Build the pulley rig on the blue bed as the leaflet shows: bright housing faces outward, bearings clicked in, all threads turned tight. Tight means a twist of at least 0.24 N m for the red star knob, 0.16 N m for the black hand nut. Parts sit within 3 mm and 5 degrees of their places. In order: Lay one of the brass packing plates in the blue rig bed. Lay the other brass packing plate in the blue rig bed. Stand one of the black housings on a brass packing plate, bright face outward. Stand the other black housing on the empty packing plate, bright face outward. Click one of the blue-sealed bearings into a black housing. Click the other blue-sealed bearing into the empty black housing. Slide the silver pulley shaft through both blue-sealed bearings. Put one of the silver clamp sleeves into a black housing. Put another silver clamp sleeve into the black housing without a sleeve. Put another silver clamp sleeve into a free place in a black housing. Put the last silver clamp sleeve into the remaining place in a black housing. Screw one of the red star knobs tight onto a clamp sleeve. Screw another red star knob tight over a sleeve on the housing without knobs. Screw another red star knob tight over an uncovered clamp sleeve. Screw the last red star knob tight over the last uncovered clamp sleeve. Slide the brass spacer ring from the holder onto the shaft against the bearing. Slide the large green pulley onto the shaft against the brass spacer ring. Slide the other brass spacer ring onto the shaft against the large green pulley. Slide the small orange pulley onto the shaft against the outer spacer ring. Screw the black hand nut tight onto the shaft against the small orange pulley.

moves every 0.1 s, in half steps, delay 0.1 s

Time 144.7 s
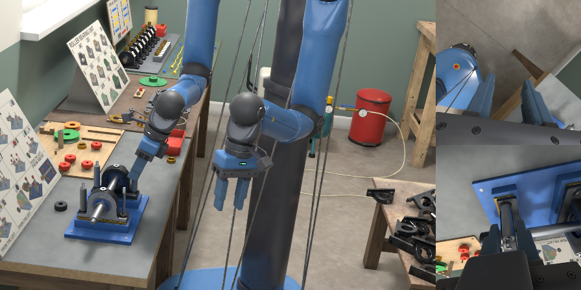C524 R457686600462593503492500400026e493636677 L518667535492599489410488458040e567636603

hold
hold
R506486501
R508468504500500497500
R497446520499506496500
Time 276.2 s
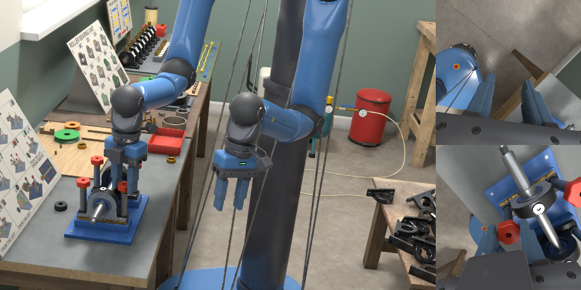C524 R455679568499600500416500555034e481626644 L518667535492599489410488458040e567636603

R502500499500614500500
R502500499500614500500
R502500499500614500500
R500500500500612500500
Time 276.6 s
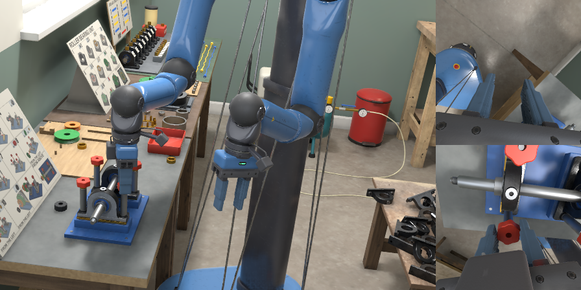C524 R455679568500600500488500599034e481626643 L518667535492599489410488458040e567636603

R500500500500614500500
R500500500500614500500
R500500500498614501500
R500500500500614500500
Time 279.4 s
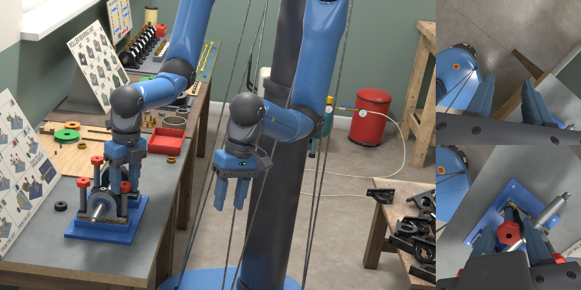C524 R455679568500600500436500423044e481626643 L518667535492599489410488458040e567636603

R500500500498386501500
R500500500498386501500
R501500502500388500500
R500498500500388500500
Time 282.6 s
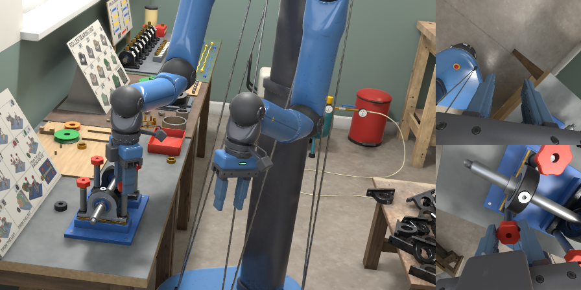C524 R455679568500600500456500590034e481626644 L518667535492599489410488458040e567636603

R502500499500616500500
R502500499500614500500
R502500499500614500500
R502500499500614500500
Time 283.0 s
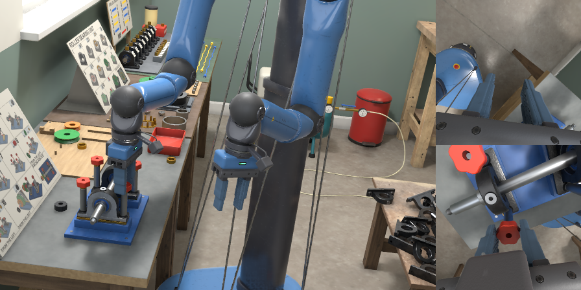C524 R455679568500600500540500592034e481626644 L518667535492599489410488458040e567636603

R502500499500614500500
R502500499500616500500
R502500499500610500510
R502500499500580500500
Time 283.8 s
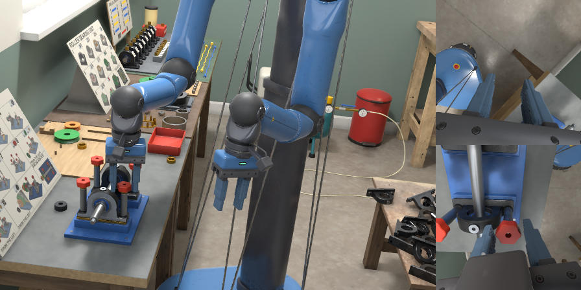C524 R455679568500600500597500523044e481626643 L518667535492599489410488458040e567636603

R500498500500386500500
R498500501500386500500
R500500503500388500500
R501500502500388500500
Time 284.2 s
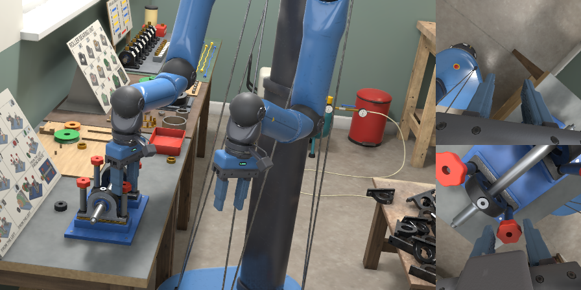C524 R455679568499600500546500589044e481626643 L518667535492599489410488458040e567636603

R500500500502386499500
R500500500502386499500
R500498500500388500500
R500500500500388500500
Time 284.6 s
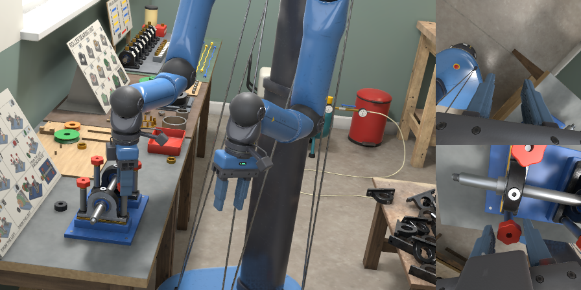C524 R455679568500600500462500592044e481626643 L518667535492599489410488458040e567636603

R500500500500386500500
R500498500500386500500
R500498500500388500500
R500500500500388500500
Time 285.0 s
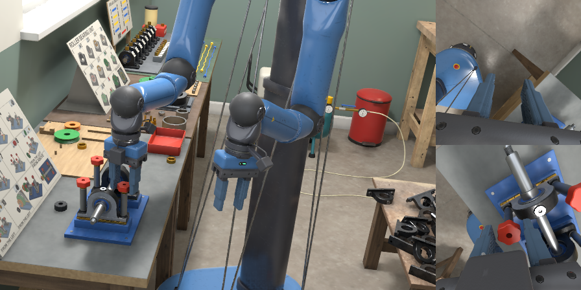C524 R455679568500600500405500530044e481626643 L518667535492599489410488458040e567636603

R500500500500388500500
R501500502500386500500
R501500502500386500500
R500500500500388500500
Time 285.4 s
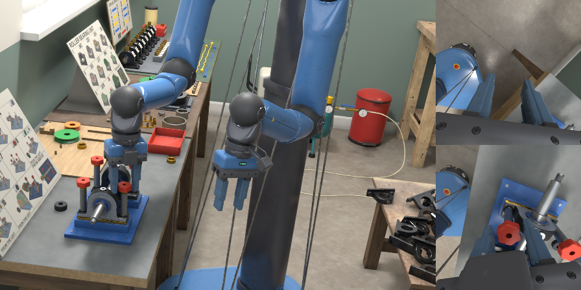C524 R455679568500600500415500447044e481626644 L518667535492599489410488458040e567636603

R500498500500388500500
R500498500500386500500
R500500500500386500500
R500500500500388500500
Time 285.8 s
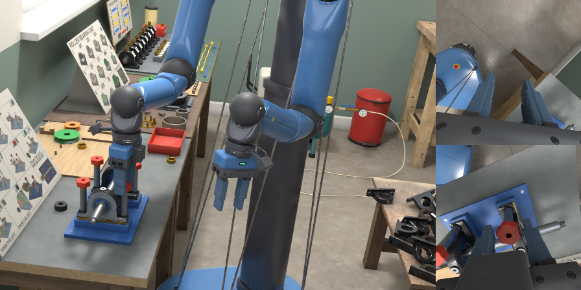C524 R455679568500600500485500401044e481626643 L518667535492599489410488458040e567636603

R500500500500386500500
R500500500500386500500
R500500500500394500486
R500498500500422500500
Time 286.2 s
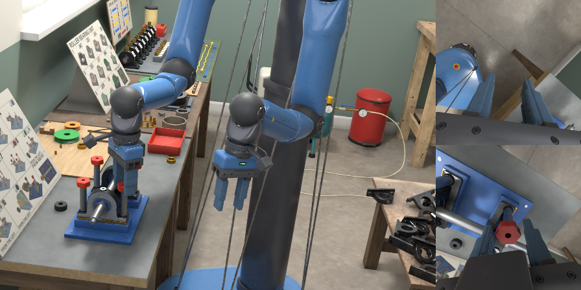C524 R455679568500600500565500424044e481626643 L518667535492599489410488458040e567636603

R501498502500454500500
R501500502500480500500
hold
hold
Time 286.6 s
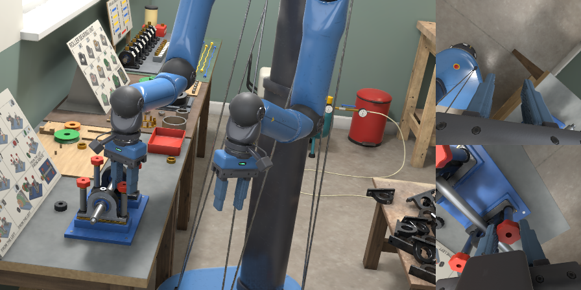C524 R455679568500600500585500448035e481626643 L518667535492599489410488458040e567636603

R502500499499500498495
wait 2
R502500499499548498500
R503500500500596500500
R503500500500612500500
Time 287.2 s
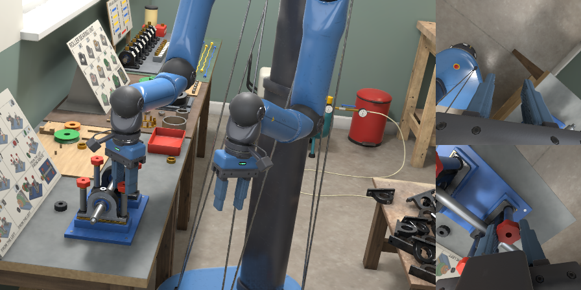C524 R455679568500600500570500428035e481626643 L518667535492599489410488458040e567636603

R503500500500614500500
R502500499500614500500
R502500499500614500500
R502500499500614500500
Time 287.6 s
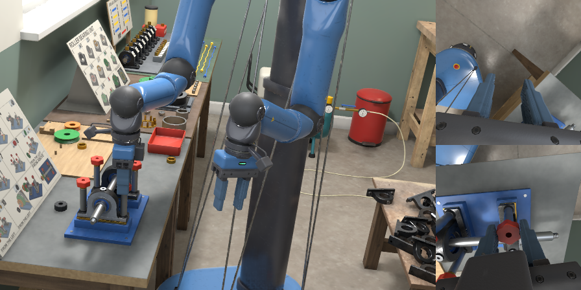C524 R455679568500600500491500400035e481626643 L518667535492599489410488458040e567636603

R502500499500614500500
R502500499500614500500
R502500499500614500500
R502500499500614500500
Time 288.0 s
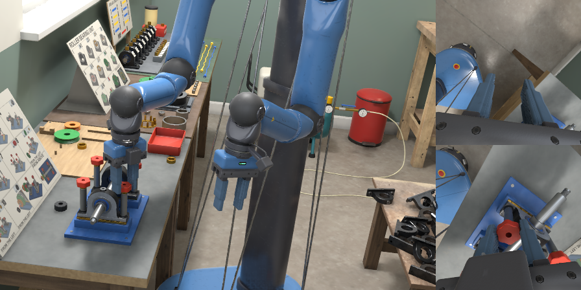C524 R455679568500600500418500442035e481626643 L518667535492599489410488458040e567636603

R502500499500614500500
R502500499500614500500
R502500499500614500500
R502500499500614500500
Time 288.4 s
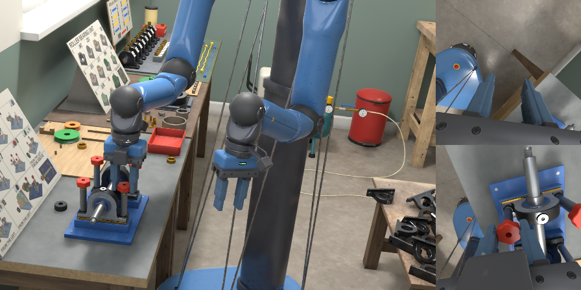C524 R455679568500600500403500525035e481626644 L518667535492599489410488458040e567636603

R502500499500614500500
R502500499500614500500
R502500499500614500500
R502500499500612500500
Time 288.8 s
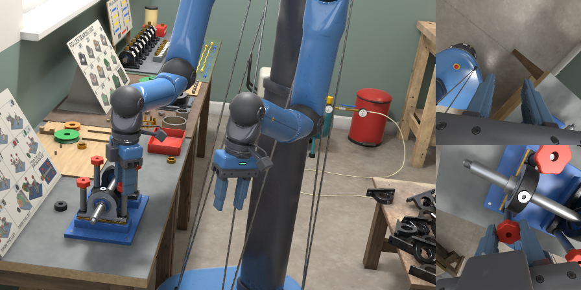C524 R455679568500600499457500590035e481626644 L518667535492599489410488458040e567636603

R500500500502612499500
R500500500502614499500
R500500500500614500500
R500500500500612500500
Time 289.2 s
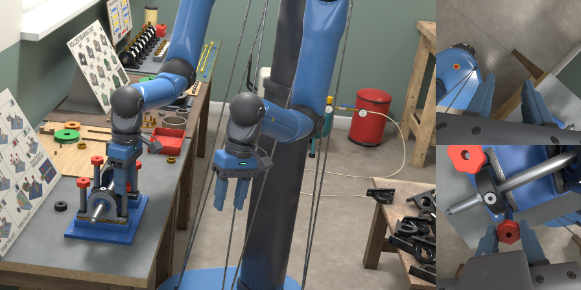C524 R455679568500600500541500591035e481626644 L518667535492599489410488458040e567636603

R500500500500614500500
R500500500500614500500
R500500500500608500510
R500500500500578500509
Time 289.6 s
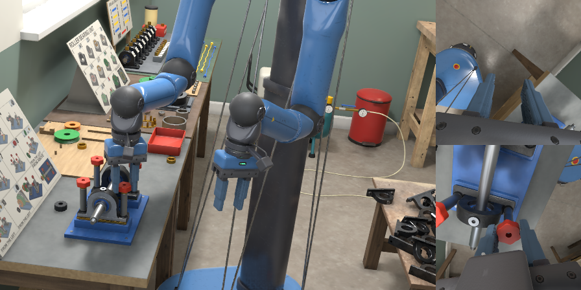C524 R455679568500600500596500528035e481626644 L518667535492599489410488458040e567636603

R502500499500538500500
R502500499500476500500
R500500500500422500500
R500500503500398500500
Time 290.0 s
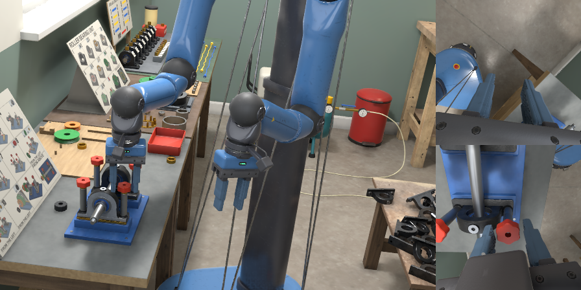C524 R455679568500600500598500521044e481626644 L518667535492599489410488458040e567636603

R500500503500394500500
R500498500500394500500
R500498500500394500500
R500500500500394500500
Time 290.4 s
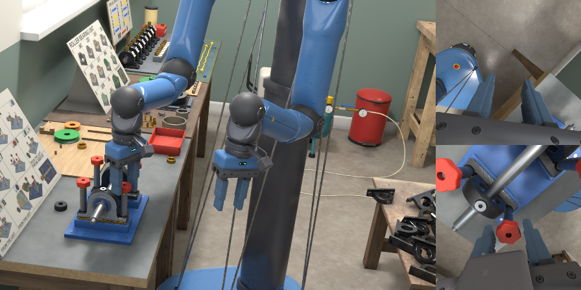C524 R455679568500600499552501585044e481626644 L518667535492599489410488458040e567636603

R500500500500394500500
R500500500500394500500
R500500500500394500500
R500500500500394500500
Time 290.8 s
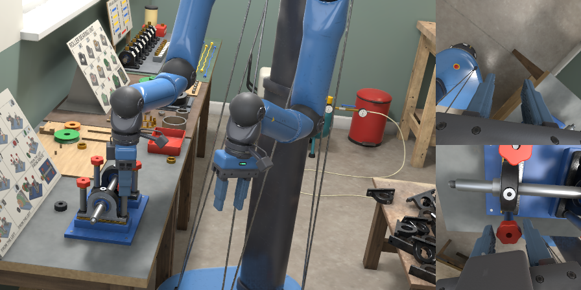C524 R455679568500600499474501596044e481626644 L518667535492599489410488458040e567636603

R500498500500394500500
R500498500501394502500
R500500500501394502500
R501500502500394500500
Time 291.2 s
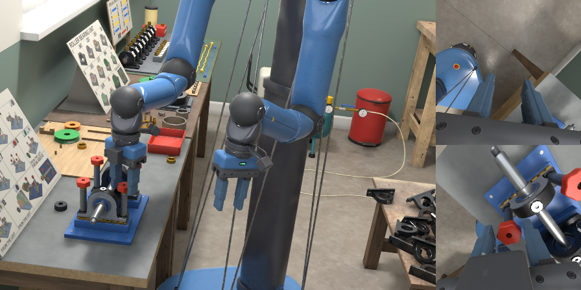C524 R455679568500600500412500547044e481626644 L518667535492599489410488458040e567636603

R501500502500394500500
R500500500500394500500
R500500500500394500500
R500498500500394500500
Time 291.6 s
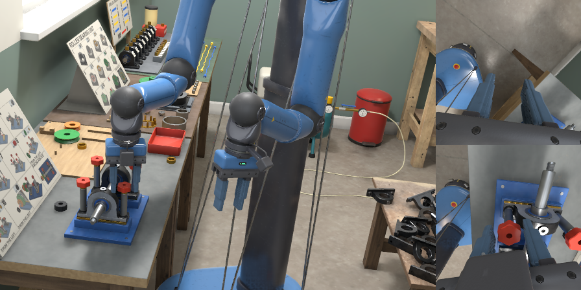C524 R455679568500600500405500468044e481626644 L518667535492599489410488458040e567636603

R500498500500400500460
R500500500500426500460
R500500500500456500460
R500500500500480500500
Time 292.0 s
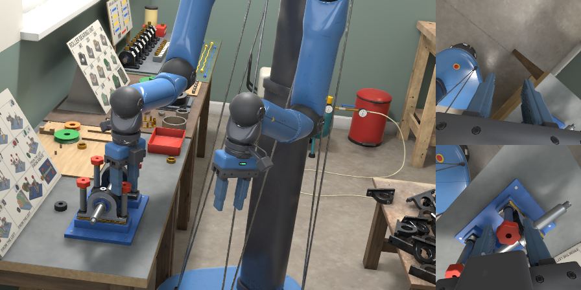C524 R455679568500600500443500418040e481626644 L518667535492599489410488458040e567636603

R500498500500502500465
R500498500500548500500
R500500500500592500500
R500500500500610500500
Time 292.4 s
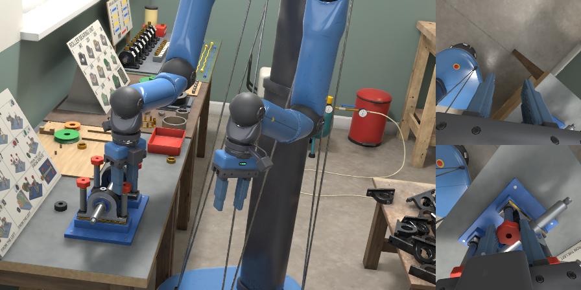C524 R455679568500600500428500431034e481626644 L518667535492599489410488458040e567636603

R500500500500612500500
R500500500500614500500
R501500502500614500500
R501500502500614500500
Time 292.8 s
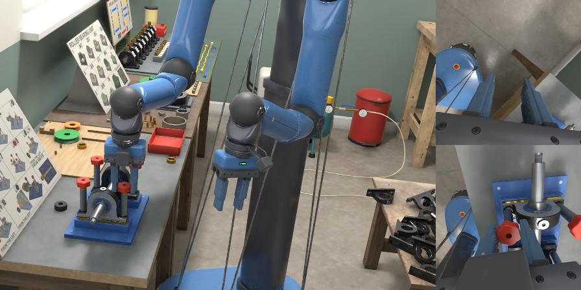C524 R455679568500600500400500510034e481626644 L518667535492599489410488458040e567636603

R501500502500614500500
R503500500500614500500
R503500500500614500500
R503500500500614500500
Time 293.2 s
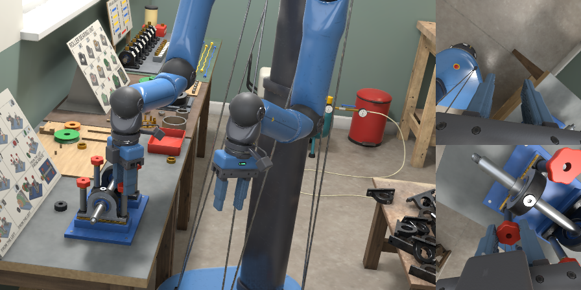C524 R455680568500600500444500583034e481626644 L518667535492599489410488458040e567636603

R503500500500610500500
R503500500500590500500
R503500500500564500500
R502500499500534500500
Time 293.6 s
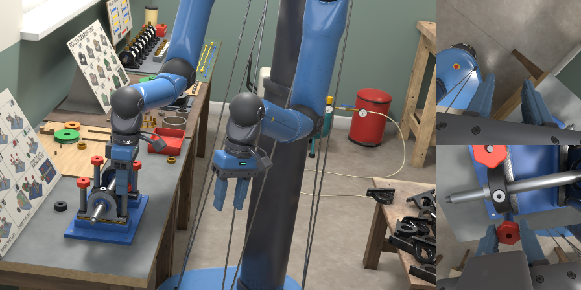C524 R455680568499600500513500599035e481626644 L518667535492599489410488458040e567636603

R502500499
hold
hold
R500500500499512498500
R500500500499518498500
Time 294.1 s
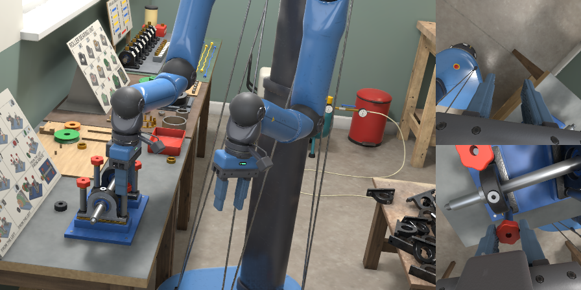C524 R455680568499600500522500598034e481626644 L518667535492599489410488458040e567636603

R500500500500518500500
R500500500500516500500
hold
R500500500500506500500
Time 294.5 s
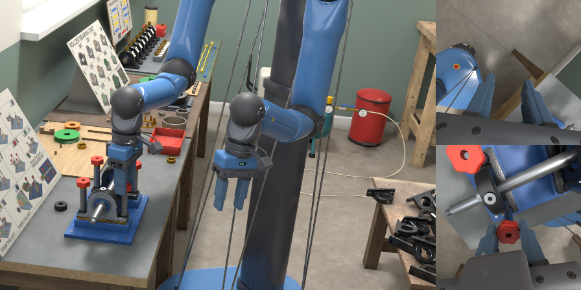C524 R455680568500600500532500595034e481626644 L518667535492599489410488458040e567636603

hold
hold
R500500500500504500510
hold
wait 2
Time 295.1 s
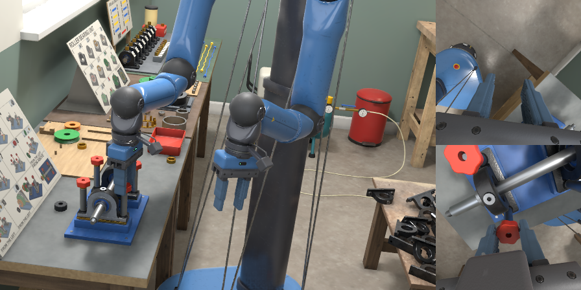C524 R455680568500600500534500594034e481626644 L518667535492599489410488458040e567636603

hold
R500498500
R500490500
R500476500
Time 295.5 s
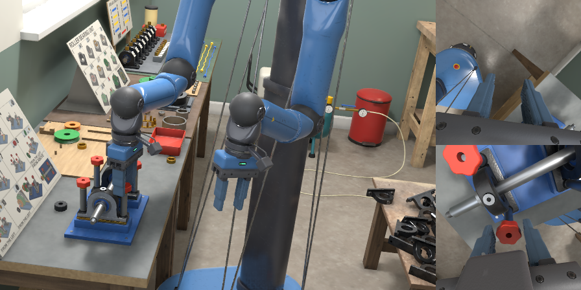C524 R455680568500600500535500594044e481626644 L518667535492599489410488458040e567636603

R487452509497504502500
R460426527490514507500
R437412543483520510500
R423412554481522511500
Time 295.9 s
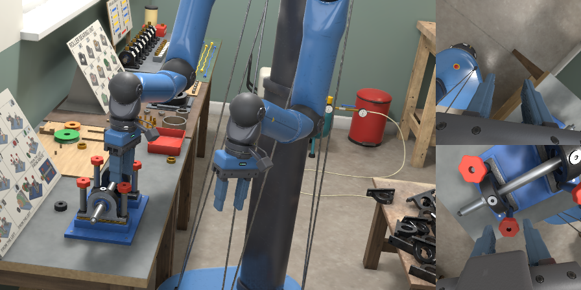C524 R451669570497600496539505592044e480627646 L518667535492599489410488458040e567636603

R415418560483524510500
R413424561481524509500
R426444551483520507500
R447476536489514505500
